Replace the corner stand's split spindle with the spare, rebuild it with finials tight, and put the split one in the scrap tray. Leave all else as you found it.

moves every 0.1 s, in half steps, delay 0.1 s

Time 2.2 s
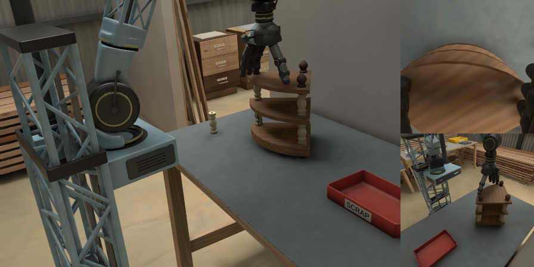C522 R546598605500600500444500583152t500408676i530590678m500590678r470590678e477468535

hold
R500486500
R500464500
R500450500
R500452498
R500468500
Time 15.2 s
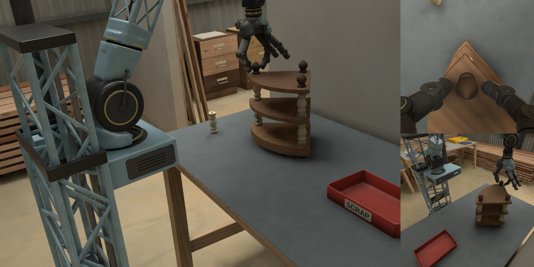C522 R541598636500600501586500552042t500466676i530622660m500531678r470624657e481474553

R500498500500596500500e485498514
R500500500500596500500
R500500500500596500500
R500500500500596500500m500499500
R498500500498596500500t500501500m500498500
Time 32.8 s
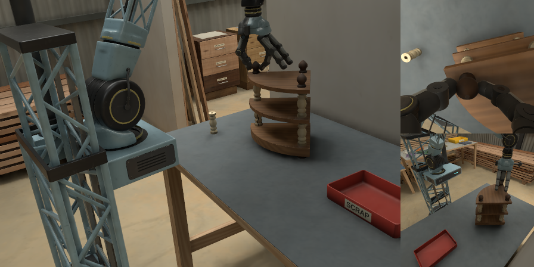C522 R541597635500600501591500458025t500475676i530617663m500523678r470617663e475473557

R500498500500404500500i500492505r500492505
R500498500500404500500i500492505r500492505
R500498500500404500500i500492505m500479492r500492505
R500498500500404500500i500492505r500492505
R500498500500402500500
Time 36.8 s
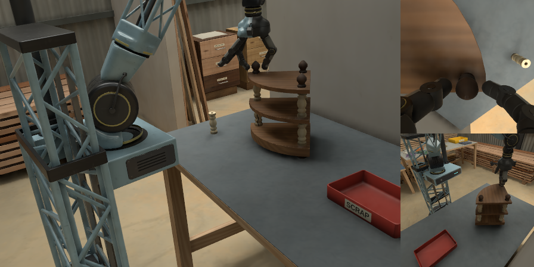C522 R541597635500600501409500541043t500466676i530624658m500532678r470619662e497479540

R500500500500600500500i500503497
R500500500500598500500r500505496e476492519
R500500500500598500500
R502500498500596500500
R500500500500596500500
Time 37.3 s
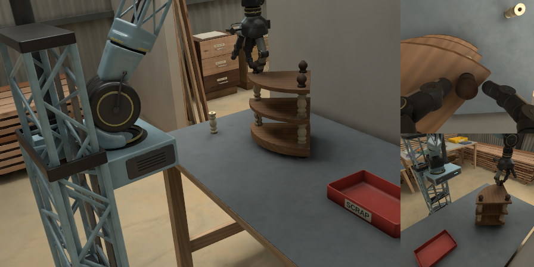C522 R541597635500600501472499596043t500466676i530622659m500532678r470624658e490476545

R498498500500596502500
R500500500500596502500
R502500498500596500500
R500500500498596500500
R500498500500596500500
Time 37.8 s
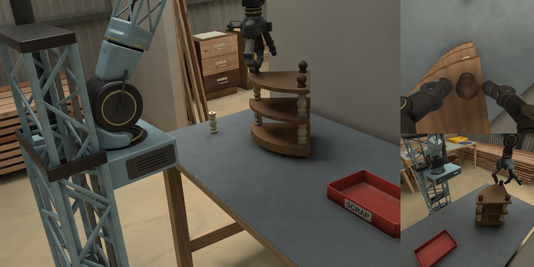C522 R541597635500600501554499584043t500466676i530622659m500532678r470625657e484474550

R500500500500596500500
R500500498500598500500
R498500500500598500500
R500500500500596500500e485498514
R500500500500596500500
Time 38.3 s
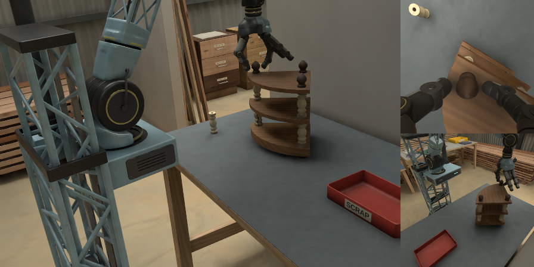C522 R541597635500600501599500515043t500466676i530622659m500532678r470625657e478473555

R500500498500596500500
R500500500498596500500t500501500i500502498m500499500
R498498500498596500500t500502500m500496500r500499501
R500500500500596500500t500506499i500499500m500490498r500496504
R500500500500574500500t500501500i500503497m500498500r500499500
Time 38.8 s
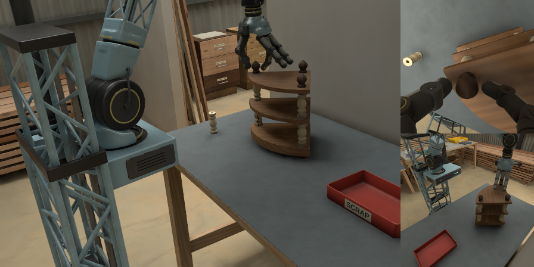C522 R541597635500600500577500436041t500466676i530621660m500531678r470625657e474473559

R500498500500536500500i500505496m500502500r500501499
Ri500505496r500503497
R502500500500500498500i500505496r500503497
Rr500504496
hold
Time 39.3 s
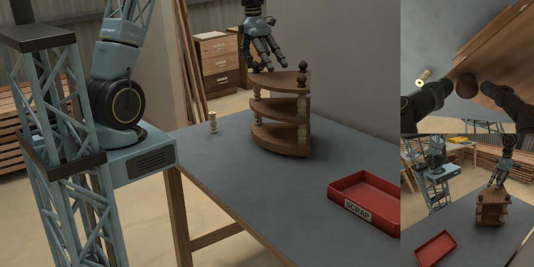C522 R541597635500600501552500415038t500468676i530624658m500529678r470622660e472473561

Rt500501500m500499500r500504497
Rt500505500m500496500
R498500498t500504500
Rt500504500m500496500
Rt500504500m500496500
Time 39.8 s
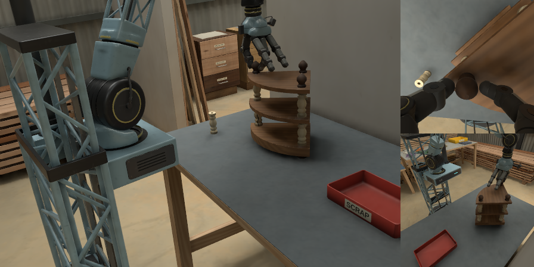C522 R541597635501600501552500415034t500470676i530625657m500528678r470624658e472473561

Rt500501500m500496500
R500498500500492502500t500499500m500496500
R500498500500458502500t500504499i500499501m500495498r500499501
R502500500500424500500t500512496i500495504m500484494r500495505
R502500500500406500500t500518494i500493506m500474489r500493506
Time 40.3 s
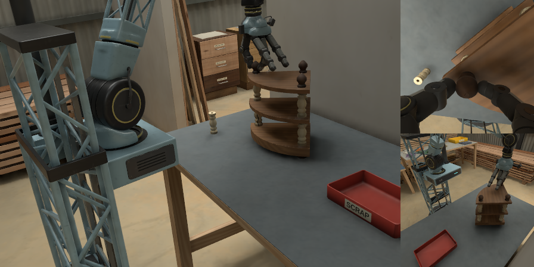C522 R541597635500600501555500417029t500472676i530625657m500524678r470625657e472473560

R500500500500402500500t500519493i500493506m500473488r500492506
R500498500500402500500i500492506m500473489r500491507
R500498500500404500500i500492506r500494504e522502480
R500498500500404500500i500492506r500497502
R500498500500404500500i500492505
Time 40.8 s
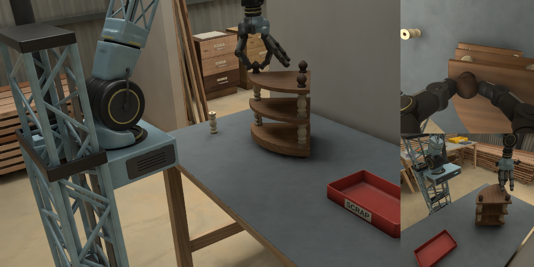C522 R541597635500600500599500484025t500474675i530615665m500523677r470611668e477473556

R500498500500402500500i500492505r500502499
R500498500500402502500
R500498500500404502500i500494504
R498498500500404500500
R498498500500404500500
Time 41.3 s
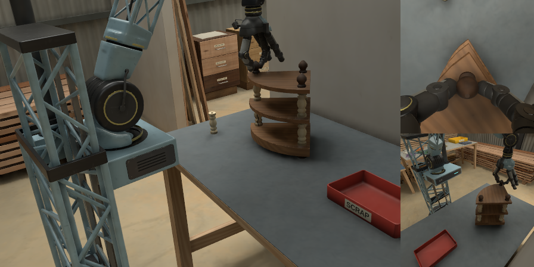C522 R541597635500600500572500569025t500475675i530604672m500523677r470608670e482474552

R498498500500402500500i500500499
R498498500500402502500
R498498500500402500500i500501499r500499500e530508477
R498498500500404500500i500496502
R498498498500404500500
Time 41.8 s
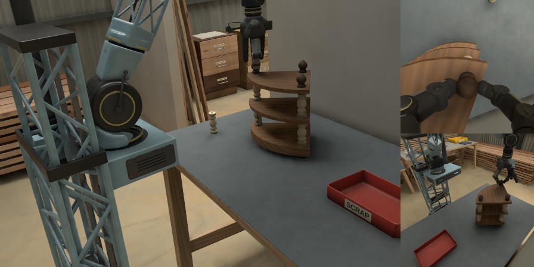C522 R541597635501600501495500600025t500474675i530601673m500523677r470608670e488475547

R498498498500404500500r500495503
R498498498500404500500i500497501r500493504
R500498500500404500500
R500496500500402500500
R500496498500400500500i500499500r500497501
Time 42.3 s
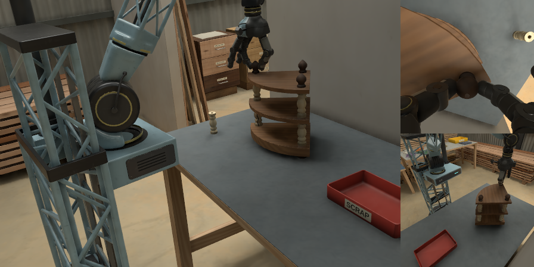C522 R541597635501600501428500569025t500475675i530596676m500523677r470602673e494478542

R498496498500400500500
R500496498500398500500
R500500500500398500500r500497501e542524474
R500500500500400500500
R500500500500400500500
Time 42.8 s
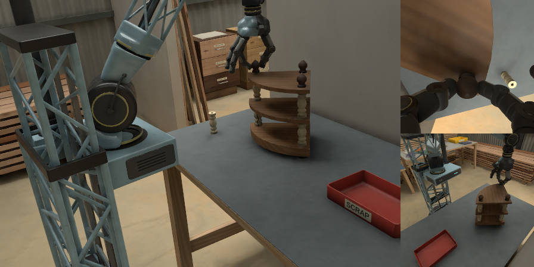C522 R541596635500600501402500480025t500475675i530595676m500523677r470598675e503482535

R500500500500400500500
R502500500500398500500
R500498500500414500500
R500500498500450500500
hold
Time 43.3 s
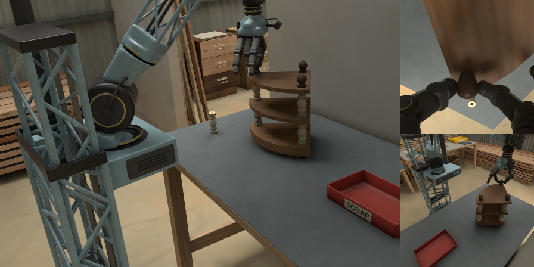C522 R541596635500600500451501413025t500475675i530595676m500523677r470596676e513489530

R500500500
hold
hold
R500496500
R500490500
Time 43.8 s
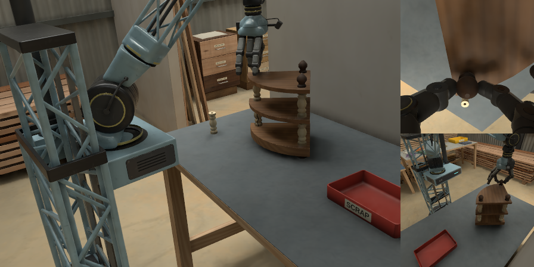C522 R541596635500600500457500410025t500475675i530595676m500523677r470596676e514490529

R500486500
R500488500
R500494500
hold
hold
R496476498500504500500
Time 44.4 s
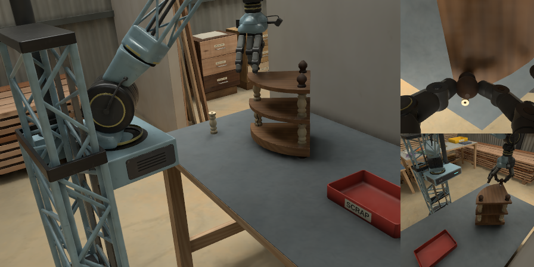C522 R541594635500600500457500410025t500475675i530595676m500523677r470596676e513489529

R489454495500514500500
R467444487502542500500
R444452480500572500500e423442490
R429462477500590500500
R429472475500594500500
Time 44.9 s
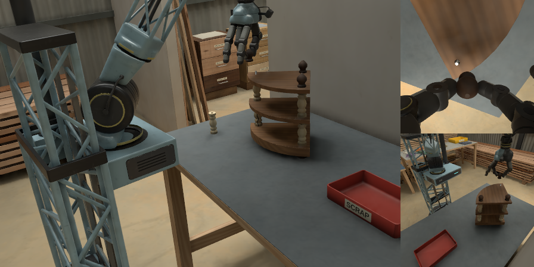C522 R533584632501600501428501430025t500475675i530595676m500523677r470596676e503481527

R435492472500596502500
R441512472500596502500
R451540473500594502500
R459564472500592502500
R465580469500588502500
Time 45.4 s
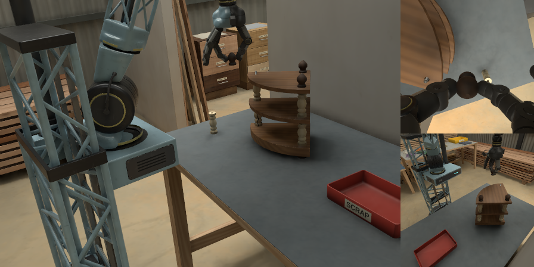C522 R518587626501600501400501506025t500475675i530595676m500523677r470596676e480468528

R469586469500588502500
R469588469500586500500
R469588471500584500500
R471586471500582500500
R471586471500582502500
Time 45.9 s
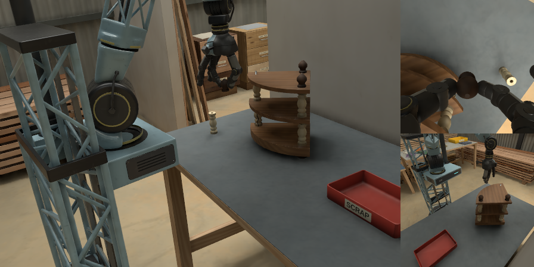C522 R510609619501600501431500573025t500475675i530595676m500523677r470596676e475467534

R471586471500582502500
R469586471500582500500
R469584471500584500500
R469584471502584500500
R471586471502582500500
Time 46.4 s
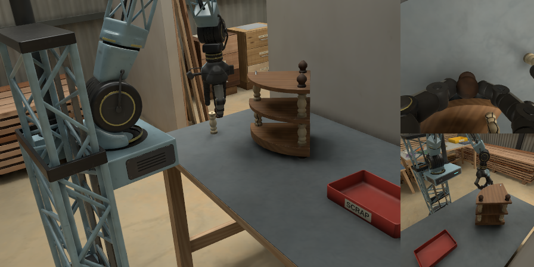C522 R503630612501600501497499600025t500475675i530595676m500523677r470596676e477470544

R471590473500576500500
R475600476500566500500
R484600484500548500500
R491586491
R498562498
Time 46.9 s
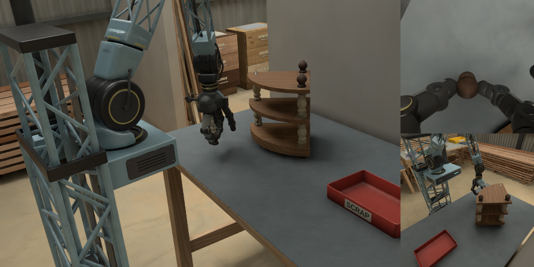C522 R497655606500600501551499586025t500475675i530595676m500523677r470596676e480477563

R500542500
R500524500t500509497m500486495
Rt500500501m500499500
Rt500499500m500501500
hold
